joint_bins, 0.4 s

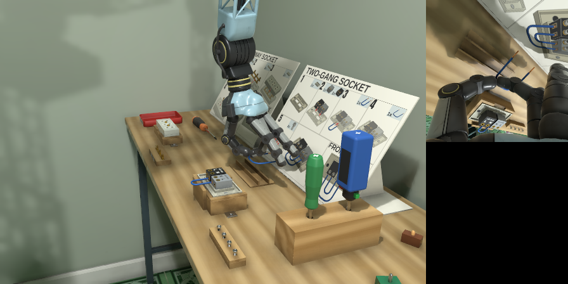R joints 11 80 14 94 97 -26 -24, 670 -44 63, 2 -21 -98, 12 -97 21, 0, tips 0 -12 157, 30 111 168, 0 8 161, -30 101 173. Torso joints 885. Camera -110 -606 459, 70 62 -35, 66 -75 0

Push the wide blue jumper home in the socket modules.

121 112 122 154 111 134 156 0 128 128 128 128 129 127 128 128 128 128 128 128 128
